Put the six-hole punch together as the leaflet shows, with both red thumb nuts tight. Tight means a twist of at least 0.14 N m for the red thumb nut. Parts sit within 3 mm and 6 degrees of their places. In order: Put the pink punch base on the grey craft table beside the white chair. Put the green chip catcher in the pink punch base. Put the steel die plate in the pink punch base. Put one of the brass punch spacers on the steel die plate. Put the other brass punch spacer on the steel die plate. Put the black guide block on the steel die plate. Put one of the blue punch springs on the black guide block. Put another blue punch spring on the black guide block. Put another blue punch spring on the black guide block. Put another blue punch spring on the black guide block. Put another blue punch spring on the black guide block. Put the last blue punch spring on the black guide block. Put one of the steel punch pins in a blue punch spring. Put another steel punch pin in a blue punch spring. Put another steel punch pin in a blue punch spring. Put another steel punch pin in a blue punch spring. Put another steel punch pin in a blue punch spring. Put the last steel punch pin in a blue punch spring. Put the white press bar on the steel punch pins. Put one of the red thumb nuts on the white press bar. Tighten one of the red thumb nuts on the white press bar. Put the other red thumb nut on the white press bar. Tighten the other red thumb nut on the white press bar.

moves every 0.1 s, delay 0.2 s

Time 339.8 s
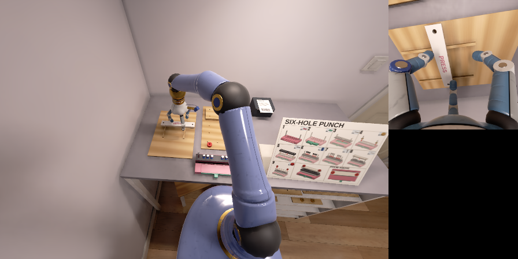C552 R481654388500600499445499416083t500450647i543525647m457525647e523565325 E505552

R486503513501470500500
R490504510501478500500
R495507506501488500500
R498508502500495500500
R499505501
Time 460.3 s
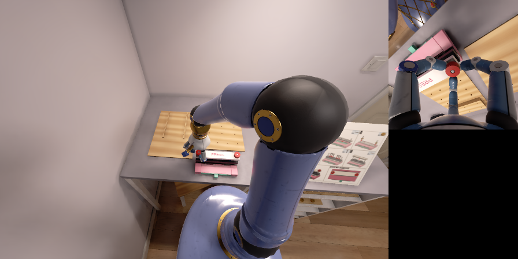C552 R507652335500600500445500583031t500477633i520512633m480512633e532533282 E505552

R500500499501443500500
R501500500501443500500
R501500500500443500500
R500499500500444500500
R500499500500443500500
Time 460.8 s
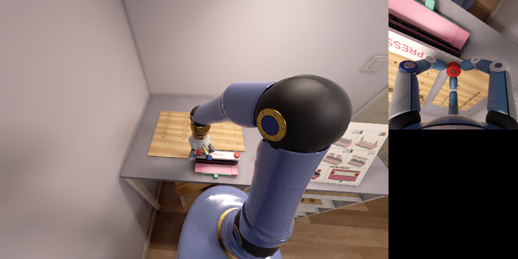C552 R507652335500600500400500493031t500477633i520512633m480512633e533533282 E505552

R500500500501443500500
R500500500501443500500
R500500500500445500500
R500500500500464500500
hold
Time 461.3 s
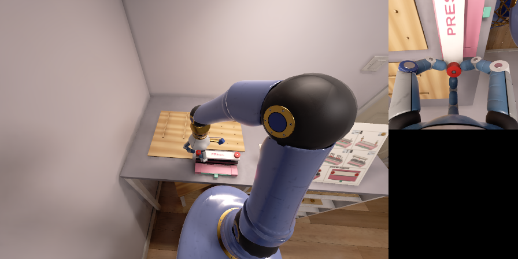C552 R507652335500600500456500410031t500477633i520512633m480512633e536533284 E505552

R500499499500498500500
hold
R500500500
Rt500502500i498499500m502498500
Rt500505500i496497500m505497500
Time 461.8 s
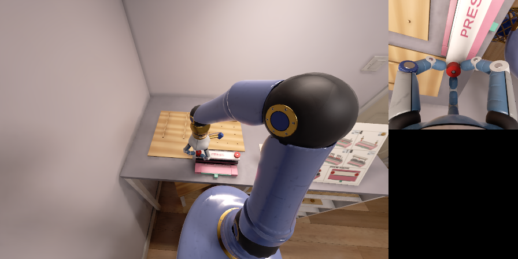C552 R507652335500600500467500405031t500477633i520512633m480512633e536533284 E505552

Ri496497500
Rt500504500i496497500m505497500
R500500500500502500500t500499499i499499499m501499499
R500500500500517500500t500502497i495497496m505497496
R500500500500535500500t500506495i491495493m509495493
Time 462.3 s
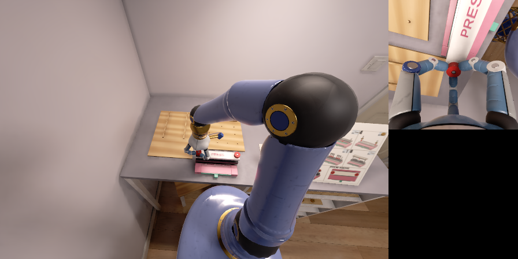C552 R507652335500600500466500406023t500481633i517510633m483509634e536533284 E505552

R500500501500544500500t500508495i488494492m512493492
R500499501500546500500t500507497i488496493
R500499501500546500500i487497493m509491493
R500499500500546500500i485499493
R500500500500498500500m507488492
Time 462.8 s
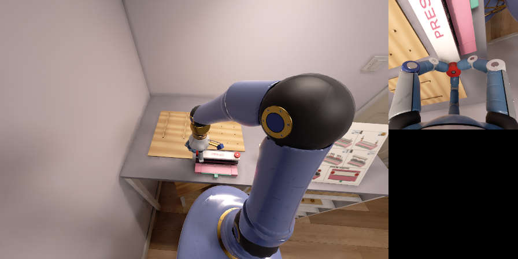C552 R507652335500600500411500455021t500482632i519506632m487513632e534533283 E505552

Ri485500493
hold
hold
hold
R501498502500506500500
R501498502499511500500t500507496m510489492
